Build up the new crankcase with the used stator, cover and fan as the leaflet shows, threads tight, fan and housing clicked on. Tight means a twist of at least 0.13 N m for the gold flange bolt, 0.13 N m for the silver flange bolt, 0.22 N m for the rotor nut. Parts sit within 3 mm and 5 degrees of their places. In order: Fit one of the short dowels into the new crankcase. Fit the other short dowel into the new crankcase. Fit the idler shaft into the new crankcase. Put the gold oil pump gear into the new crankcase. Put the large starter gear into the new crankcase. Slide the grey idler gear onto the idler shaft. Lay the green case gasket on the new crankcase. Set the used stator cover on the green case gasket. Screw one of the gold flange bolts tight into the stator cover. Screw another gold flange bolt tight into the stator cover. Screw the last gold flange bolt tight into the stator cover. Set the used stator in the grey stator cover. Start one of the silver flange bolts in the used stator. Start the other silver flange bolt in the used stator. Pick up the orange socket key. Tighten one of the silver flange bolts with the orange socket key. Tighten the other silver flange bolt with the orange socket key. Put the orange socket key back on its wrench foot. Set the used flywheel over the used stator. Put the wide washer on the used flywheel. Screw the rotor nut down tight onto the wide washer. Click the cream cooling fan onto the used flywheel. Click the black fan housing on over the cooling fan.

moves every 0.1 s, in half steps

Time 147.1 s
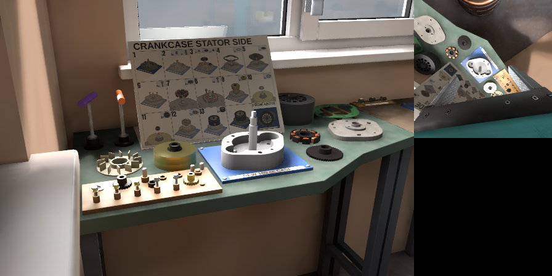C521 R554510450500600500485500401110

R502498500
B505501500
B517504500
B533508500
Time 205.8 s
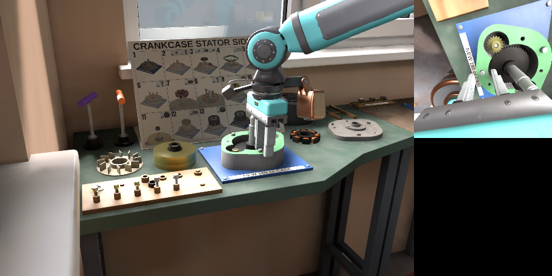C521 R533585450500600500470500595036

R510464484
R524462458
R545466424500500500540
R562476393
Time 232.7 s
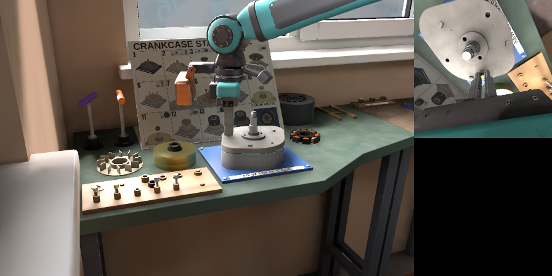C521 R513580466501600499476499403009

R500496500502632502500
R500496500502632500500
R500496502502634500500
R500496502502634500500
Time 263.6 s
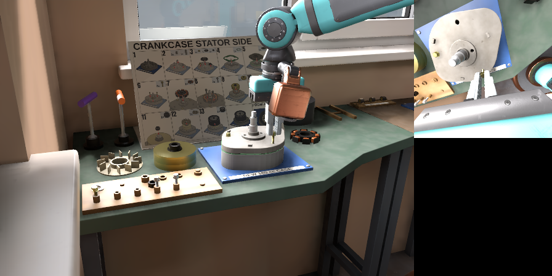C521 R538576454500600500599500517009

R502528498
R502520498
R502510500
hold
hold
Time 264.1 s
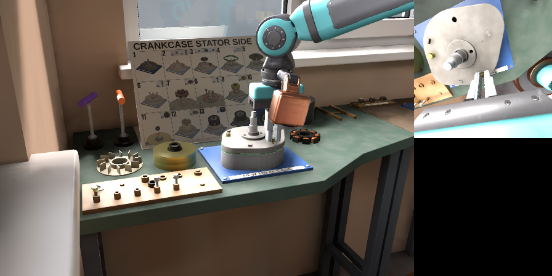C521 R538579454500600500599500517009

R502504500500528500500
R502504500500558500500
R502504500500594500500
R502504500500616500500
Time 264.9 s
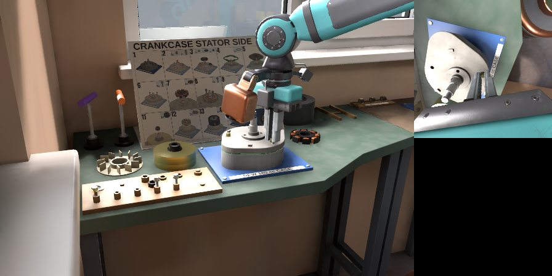C521 R538579454500600500559500419009

R504502499500634498500
R504502499500636498500
R504502499500636498500
R504502497500636500500
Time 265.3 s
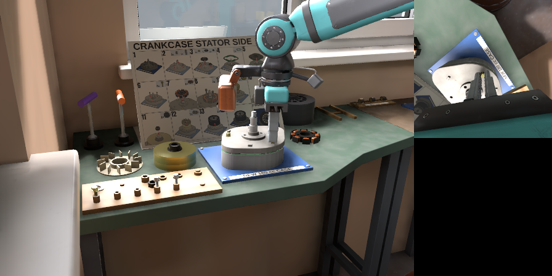C521 R538579454500600500480500402009

R504502497500634500500
R504502497500634498500
R504502497500634498500
R504502497500636498500
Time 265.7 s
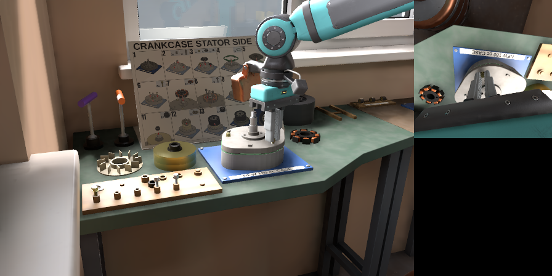C521 R538579454500600500414500449009

R504502497500636500500
R503502495498636498500
R503502495498634498500
R501502496498634498500
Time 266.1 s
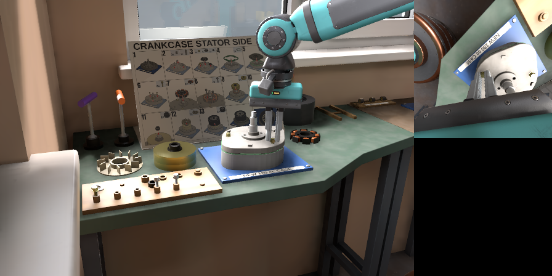C521 R538580455500600500404500530009

R501502496500634498500
R501502496498634500500
R501502496498636500500
R502502498498632500500
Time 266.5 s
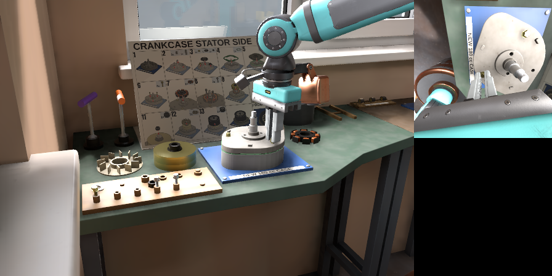C521 R538580454500600500458500591009

R500502498498616498500
R500502498498594500500
R500502498498560500500
hold
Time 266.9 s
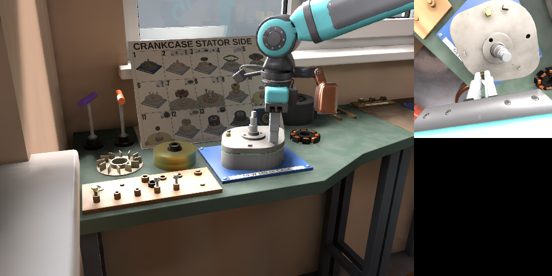C521 R539580454500600500517500599009

hold
hold
hold
R500502498500500500510
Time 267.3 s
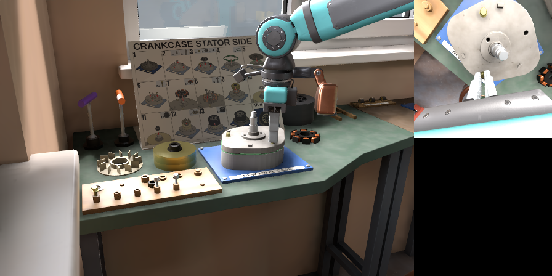C521 R539580454500600500521500598009

R500502498500500500508
hold
hold
R502496500500486502500
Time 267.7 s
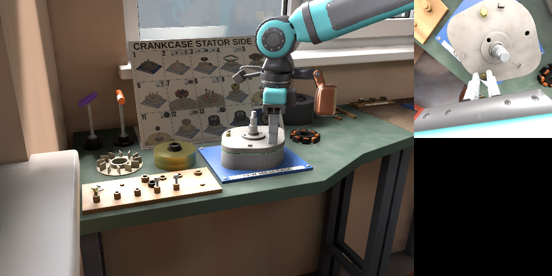C521 R538580454500600500520500598017

R502496500500458500500
R502496500500424500500
R502498500500394500500
R502498498500376502500
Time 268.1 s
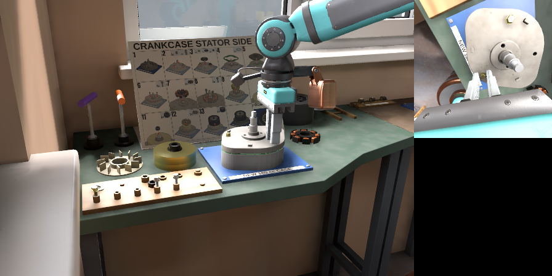C521 R538580454500600499471501596017

R502498498500368502500
R502498498500368500500
R502498500500366500500
R502498500500366500500
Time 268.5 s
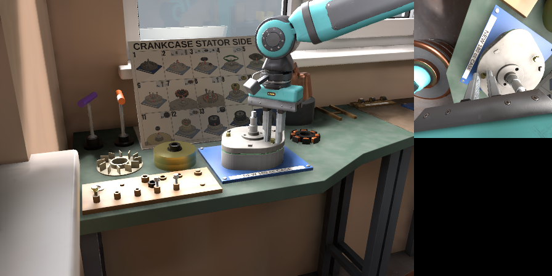C521 R538580454501600499410501544017

R502498500500366502500
R502498500500368502500
R502498498500368502500
R502496498500366502500
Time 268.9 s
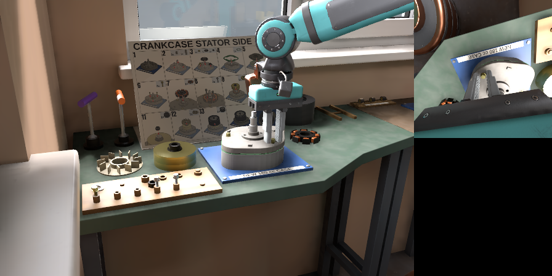C521 R538580454500600499407500463017

R502496498500366502500
R502498500500366502500
R502498500500366502500
R502498500500366500500
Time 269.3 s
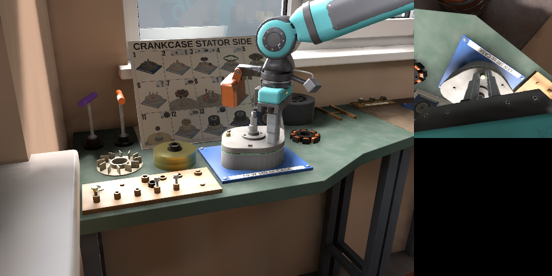C521 R538580454500600500466500406017

R502496500500366500500
R500498500500368500500
R500498500498368502500
R502498500498366500500
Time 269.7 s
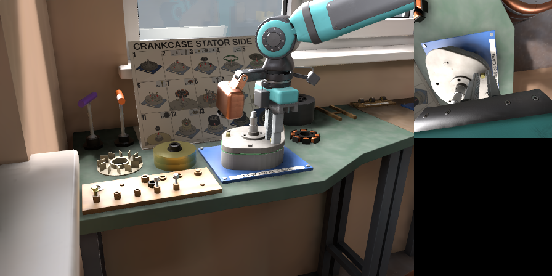C521 R538580454500600500546500411017

R502498500500366500500
R502498500500366500500
R502498498500366500500
R502498498500376500500
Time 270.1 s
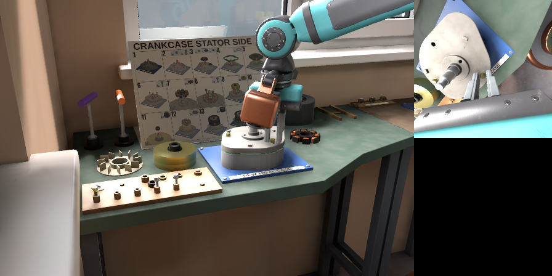C521 R538580454500600500597500475017

R502498498500394500500
R500496500500416500500
R500496502500436500500
R500496502500458500500
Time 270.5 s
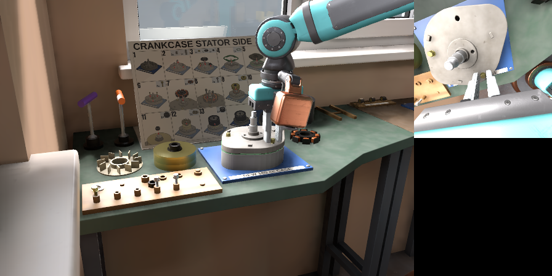C521 R538580454500600500597500526017

R502496502500478500500
hold
hold
R502498500500500500483
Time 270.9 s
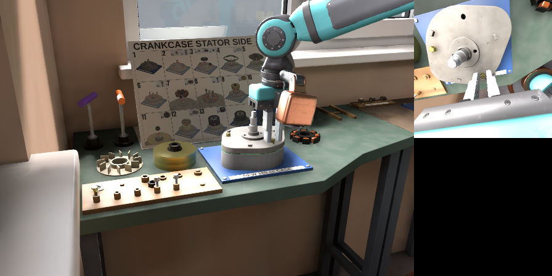C521 R538580455500600500595500531017

hold
hold
hold
R502498500500520500500
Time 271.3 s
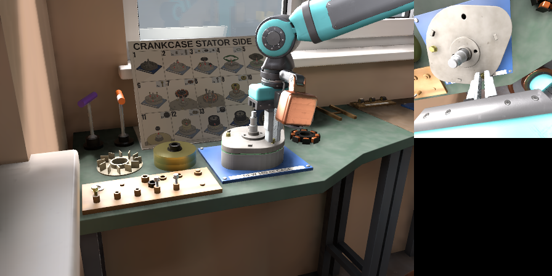C521 R538580455500600500595500531009

R502498500500554500500
R502498500500590500500
R502498500500616500500
R502498500500628500500
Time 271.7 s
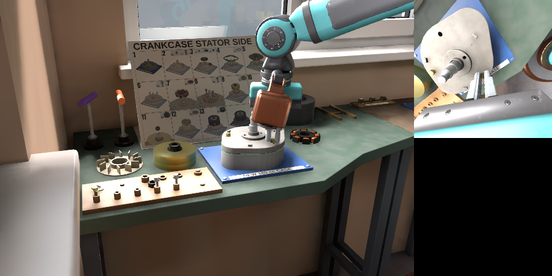C521 R538580455500600500597500475009

R502498500500632500500
R502498500500632500500
R500498500500634500500
R500498500500634500500
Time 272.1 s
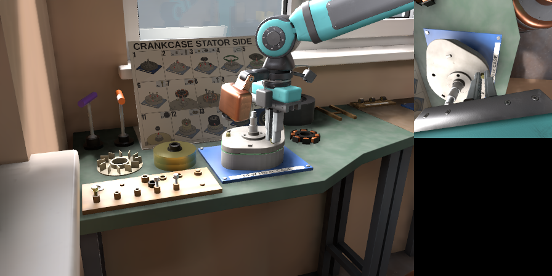C521 R538580454500600499547499412009

R500498500500634500500
R500498500502634500500
R500498500502634500500
R500498502502634500500
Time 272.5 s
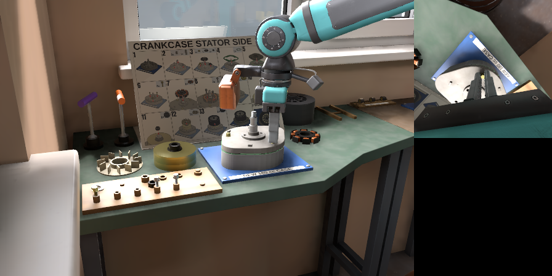C521 R539580454500600499466499406009

R500498502502632500500
R500498502502632500500
R500498502502634500500
R500498502502634500500
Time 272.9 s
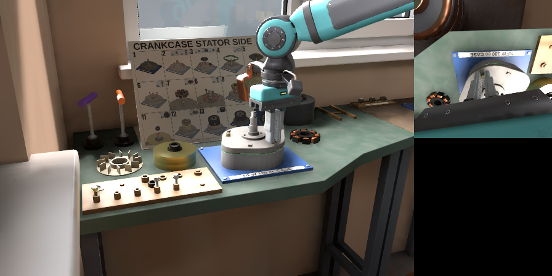C521 R538580454500600499408499462009

R500496502502634498500
R501496504502634498500
R501496504502634498500
R503496504502632500500
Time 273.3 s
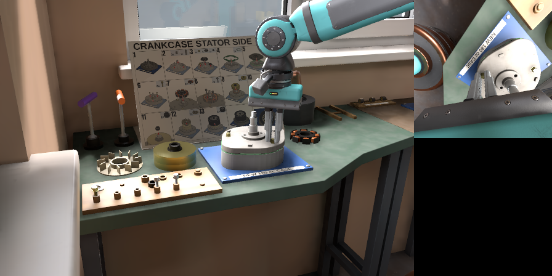C521 R538580454500600499410500543009

R503496504502632498500
R503496504500634498500
R503496504500634498500
R502496502500628498500
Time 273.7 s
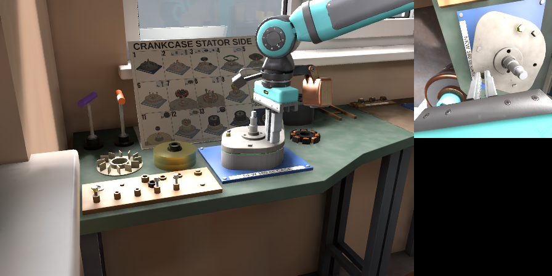C521 R538580454500600499471501596009

R504496501500618498500
R504496501500590498500
R504496501500550500500
hold
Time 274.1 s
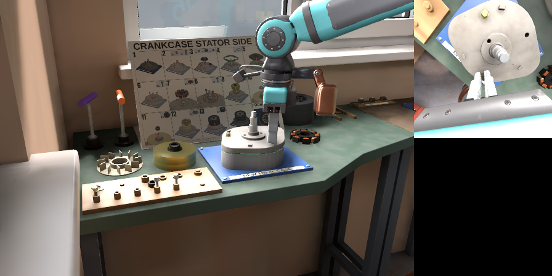C521 R538580454499600499520501598009

R504496501500504498500
hold
hold
hold
R504496501502498500510
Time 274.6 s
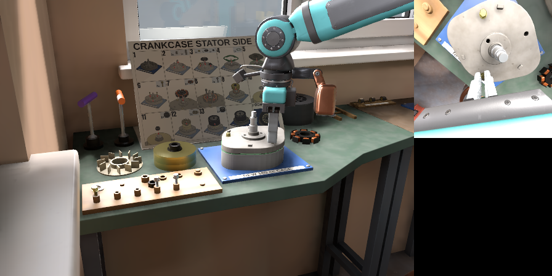C521 R538580454500600499521501598009

R504496501502498500508
hold
hold
R500498498500484500500
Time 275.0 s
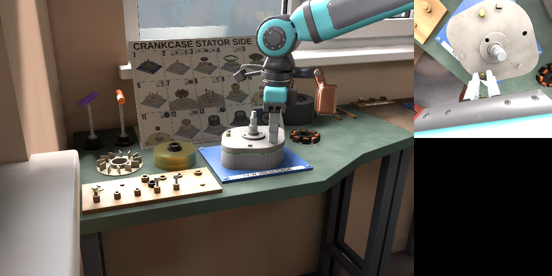C521 R538580455500600500521500598017

R502498498500458500500
R502498498500424500500
R502498500500394500500
R502498500500376500500
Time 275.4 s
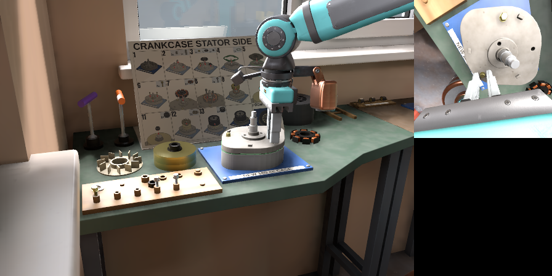C521 R538580454500600500481500598017

R502498500500370500500
R502498498500368500500
R502498498500366502500
R502498498500366502500
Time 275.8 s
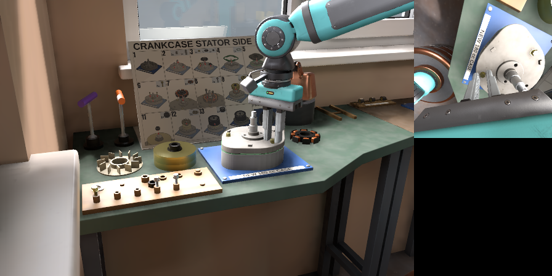C521 R538580454500600499415501553017

R502498500500366502500
R500498500500366502500
R500498500500366502500
R502496500500366502500
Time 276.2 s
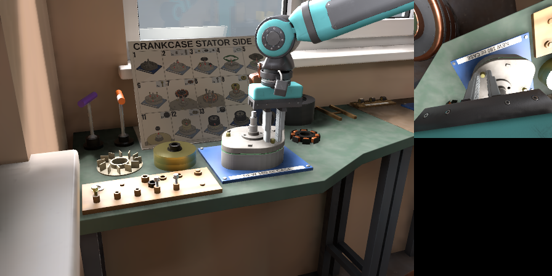C521 R538580455500600499404500472017

R502496500500366502500
R502498500500368500500
R502498498500368500500
R502498498500366502500
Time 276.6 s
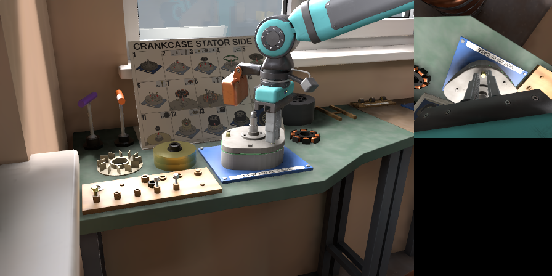C521 R538580455501600499456500410017

R502498498500366502500
R502498500500366502500
R502498500500366500500
R502498500500366500500
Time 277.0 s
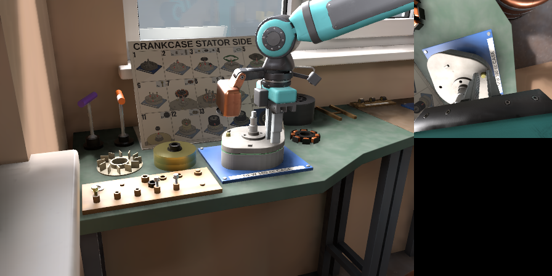C521 R538580454500600500537500407017

R502498500500368500500
R502498500498368500500
R502496500498366500500
R500496500500376500500
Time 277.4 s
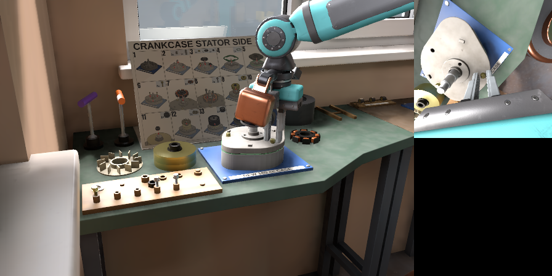C521 R538580455500600499594500465017

R500498500500394500500
R502498498500416500500
R502500498500436500500
R502500498500456500500
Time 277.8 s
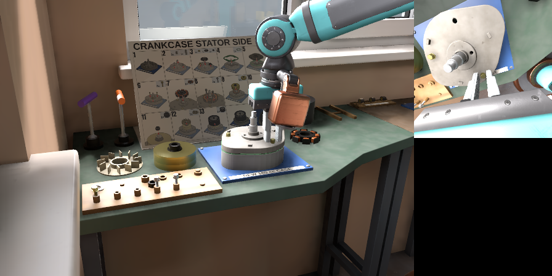C521 R538580454500600500598500522017

hold
R502498500
hold
R502496500500500500483
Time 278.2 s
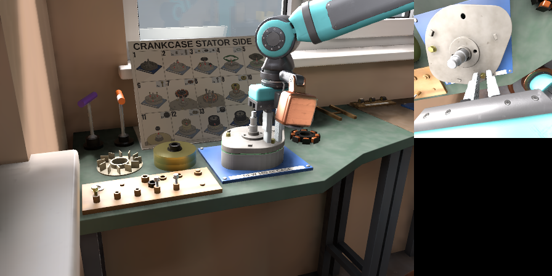C521 R538580454500600500595500531017

hold
hold
R502498500
R502498500500520500500
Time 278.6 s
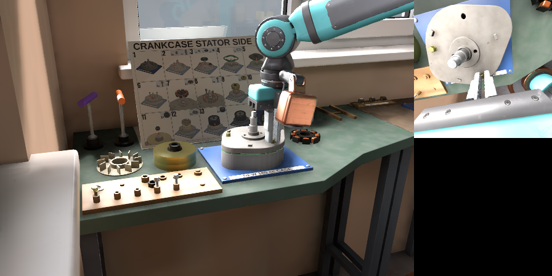C521 R538580454500600500595500531009

R502498500500554500500
R502498500500590500500
R502498500500616500500
R502498500500628500500
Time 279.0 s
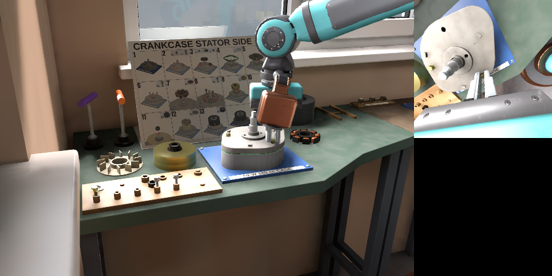C521 R538580454500600499599500485009

R502498500500632500500
R502498500500632500500
R500498500500634500500
R500498500502634500500
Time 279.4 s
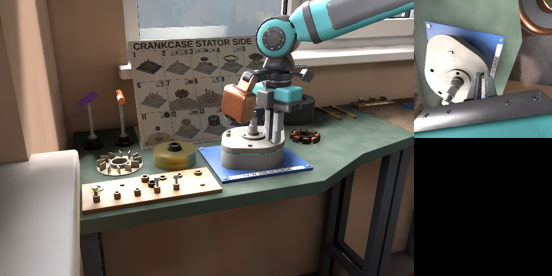C521 R538580454500600499556499417009

R500498500502634500500
R500498500502632500500
R500498500500634500500
R500498502502634500500
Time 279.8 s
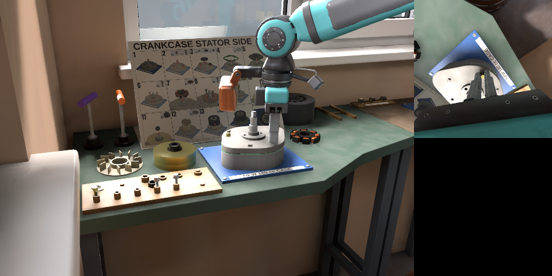C521 R538580454500600499476499403009

R500498502502634500500
R500498502502632500500
R500498502502632500500
R500498502502634500500
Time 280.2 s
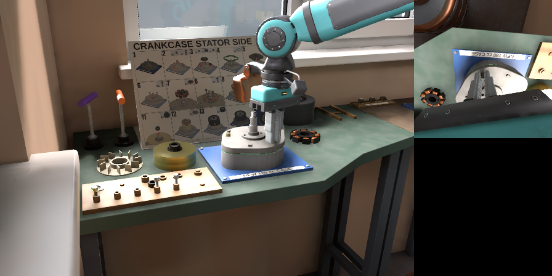C521 R538580454500600499412499452009

R500498502502634498500
R500496502500634498500
R502496502500634498500
R503496504502634498500
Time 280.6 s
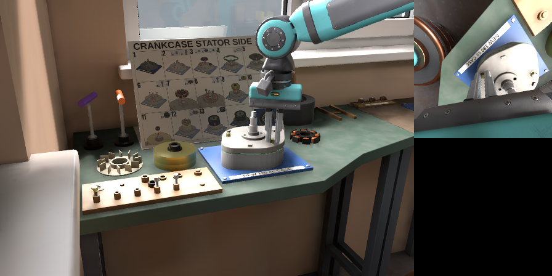C521 R538580454500600499406500533009

R503496504502634498500
R502496502502632498500
R502496502500632498500
R502496502500628498500
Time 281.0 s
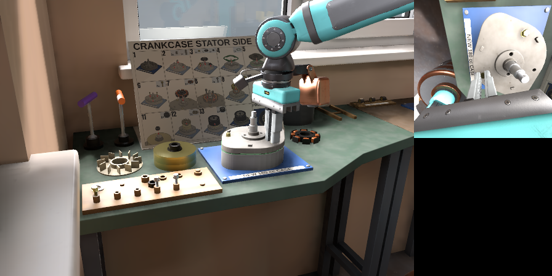C521 R538580454500600499461500592009

R502496502500618498500
R502496502500590498500
R504496501500552500500
hold
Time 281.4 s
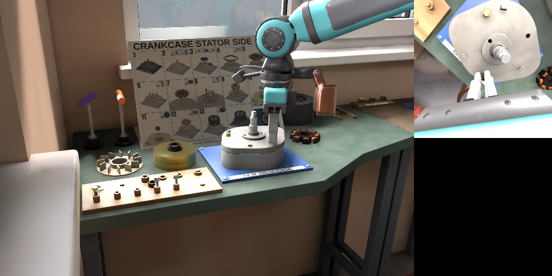C521 R538580454500600499519501598009

hold
hold
R504496501500498500510
R504496501500498500508
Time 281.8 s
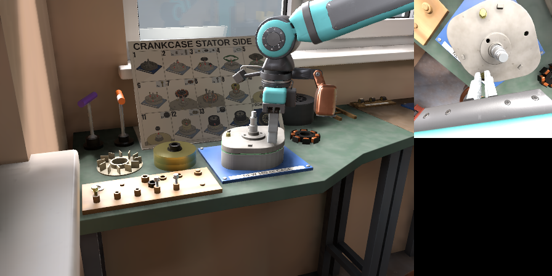C521 R538580454500600499521501598010

hold
hold
R500498498502494500500
R500498498502472500500
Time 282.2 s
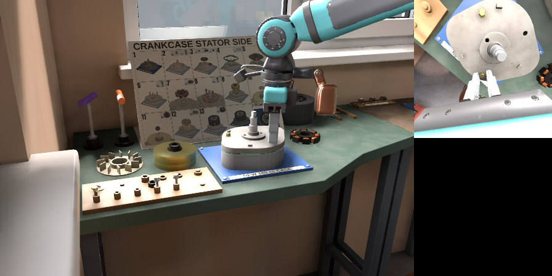C521 R538580455500600499520501598017

R500498498500442500500
R502498500500408500500
R502498500500384500500
R502498500500372500500
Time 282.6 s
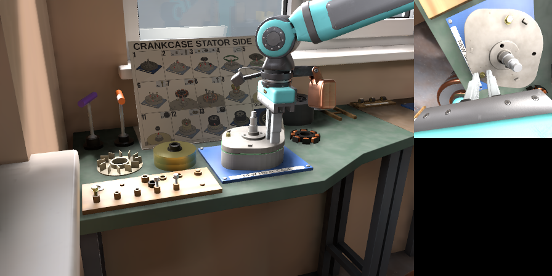C521 R538580455500600499472501596017

R502498498500368500500
R502498498500366502500
R502498498500366502500
R502498500500366502500
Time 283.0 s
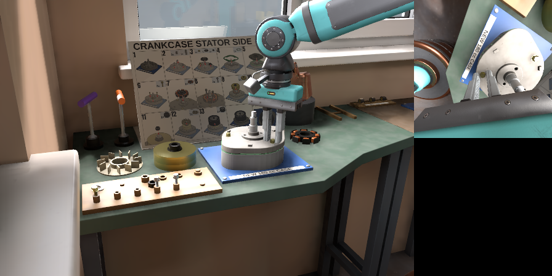C521 R538580454500600499410500544017

R502498500502366502500
R502498500500366502500
R502496498500366502500
R502496500500368500500
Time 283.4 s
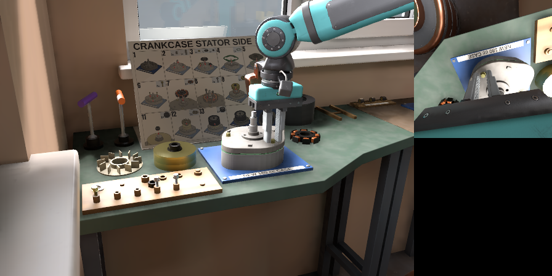C521 R538580454500600499407500463017

R502498500500368500500
R502498500500366502500
R502498500500366502500
R502498498500366502500
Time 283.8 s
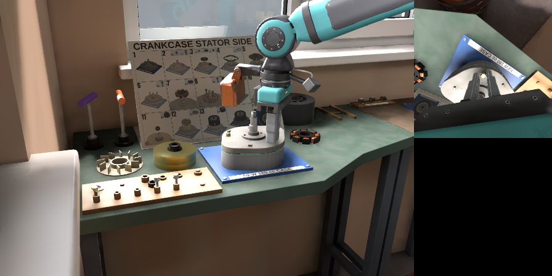C521 R538580455500600500465500406017

R502498498500368500500
R502498500500366500500
R502498500500366500500
R502498500498366500500
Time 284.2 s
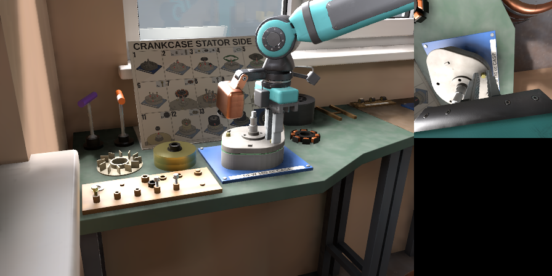C521 R538580455500600500546500411017

R500498500498368500500
R500496500498368500500
R502496500500370500500
R502498498500384500500
